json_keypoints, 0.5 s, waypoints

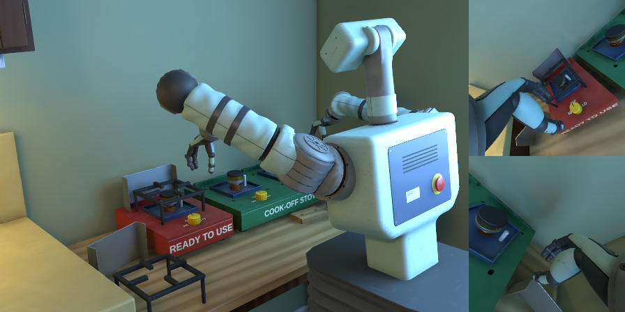R 651 -465 183, 9 -1 -100, 98 -16 9, 31, tips 13 17 105, 20 61 105, 5 61 105. L 529 162 263, 0 0 -100, -98 -18 0, 50, tips 13 -8 104, 20 -71 105, 6 -71 106. Base. Camera -661 1021 724, 74 -61 -28, -64 -76 -4
{"right": {"points": [639.8, -463.6, 302.7, 625.7, -460.6, 180.8, 676.1, -468.8, 185.6], "thumb": [12.8, 17.5, 104.7], "index": [19.9, 61.3, 105.0], "middle": [5.3, 61.4, 105.2]}, "left": {"points": [528.7, 162.7, 383.2, 494.4, 156.2, 263.1, 563.5, 168.5, 263.3], "thumb": [13.0, -8.2, 104.5], "index": [19.9, -70.7, 105.4], "middle": [5.6, -71.3, 105.5]}, "base": [0.0, 0.0, 0.000]}

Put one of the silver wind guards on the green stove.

{"right": {"points": [618.2, -579.4, 267.4, 607.8, -576.2, 145.2, 656.0, -591.9, 151.3], "thumb": [12.9, 17.2, 104.8], "index": [19.8, 61.6, 105.0], "middle": [5.3, 61.5, 105.2]}, "left": {"points": [528.8, 162.9, 383.2, 494.5, 156.3, 263.1, 563.5, 168.5, 263.2], "thumb": [13.0, -8.3, 104.5], "index": [19.9, -70.8, 105.4], "middle": [5.6, -71.1, 105.5]}, "base": [0.0, 0.1, 0.000]}
